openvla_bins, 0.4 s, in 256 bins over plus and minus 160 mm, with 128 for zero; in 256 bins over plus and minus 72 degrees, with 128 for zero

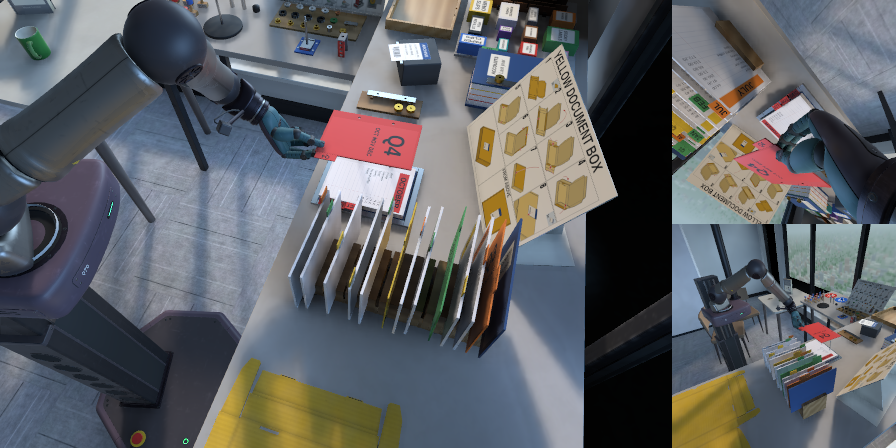R -38 -170 955, 98 15 -12, -1 65 76, 0, tips 14 42 124, 20 54 125, 6 53 125, -10 40 58, -20 38 54. Base. Camera 882, -2 -54 -84

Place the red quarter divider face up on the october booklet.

129 137 135 124 125 133 0 128 128 128 128 128 128 128 128 128 128 128 128 128 128 128 128 128 128
